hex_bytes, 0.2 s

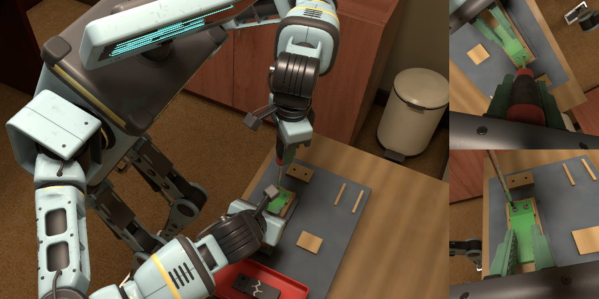R 97 890 567, 39 61 69, 87 -2 -49, 20. L 118 763 623, -1 100 0, -26 0 96, 29. Base. Camera 1821, 0 77 64, 100 0 0

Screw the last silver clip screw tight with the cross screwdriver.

800800800800800800D257FF8018278018007F9FFF800800800
